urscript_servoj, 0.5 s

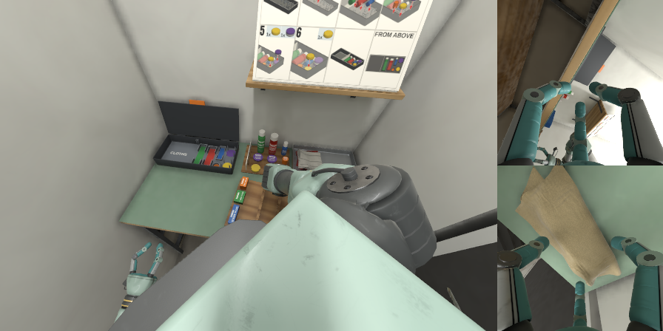R joints 41 15 130 128 5 -130 9, 11 -469 869, -2 2 -100, -45 -89 -1, 104, tips 0 -60 147, 52 30 147, -52 30 147. L joints -1 19 -22 64 -48 55 -91, 439 111 812, 66 -75 0, 66 58 49, 33, tips 0 25 147, 21 -12 147, -22 -12 147. Torso joints 511. Base. Head -42 52. Camera 79 -51 1539, 46 -41 -79, -67 -74 0
servoj([0.7124, 0.2668, 2.2609, 2.2309, 0.0871, -2.2727, 0.1656]) # right
rq_move(69) # right
set_thumb([0.000, -0.060, 0.147]) # right
set_index([0.052, 0.030, 0.147]) # right
set_middle([-0.052, 0.030, 0.147]) # right
servoj([-0.0089, 0.3298, -0.3872, 1.1116, -0.8399, 0.9657, -1.5842]) # left
rq_move(195) # left
set_thumb([0.000, 0.025, 0.147]) # left
set_index([0.021, -0.012, 0.147]) # left
set_middle([-0.022, -0.012, 0.147]) # left
set_torso([0.511])
set_base([0.000, 0.000, 0.0000])
set_head([-0.7329, 0.9077])

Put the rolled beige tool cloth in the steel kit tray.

servoj([0.6744, 0.2214, 2.2833, 2.1732, 0.1155, -2.2172, 0.1495]) # right
rq_move(62) # right
set_thumb([0.000, -0.062, 0.147]) # right
set_index([0.054, 0.031, 0.147]) # right
set_middle([-0.053, 0.031, 0.147]) # right
set_base([0.000, 0.000, -0.0003])
